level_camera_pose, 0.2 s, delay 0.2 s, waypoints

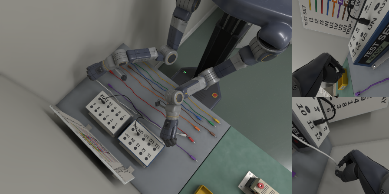R -352 957 478, -57 76 33, -68 -20 -70, 0, tips 18 36 124, 19 57 126, 7 45 62, -10 43 56, -22 42 51. L 82 958 96, 35 74 -57, 62 27 74, 0, tips 9 -46 122, 21 -48 125, 6 -44 73, -9 -40 65, -21 -40 58. Base. Camera 1082, -4 94 34, 100 5 0
R412739370443576533432480430000t500500500i500500500m500500500r500500500l500500500 L520739274535574443562527574000t500500500i500500500m500500500r500500500l500500500 B500500500

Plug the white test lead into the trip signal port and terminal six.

Rt503517494i501482493l501500500 L523743276535575443562527574000t502512502i500490502m500500501
